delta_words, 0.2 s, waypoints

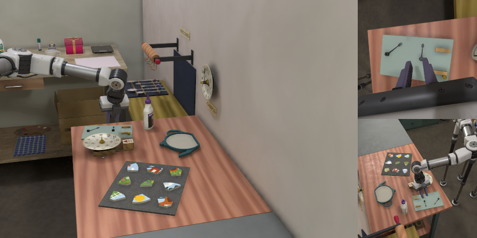R -273 677 1564, -21 91 37, 92 5 40, 24. Base. Camera 744, 0 39 92, 100 -1 0

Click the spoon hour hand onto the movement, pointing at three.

R down 12 away 12 tipaway 4 ccw 5 tipright 1 B500500500
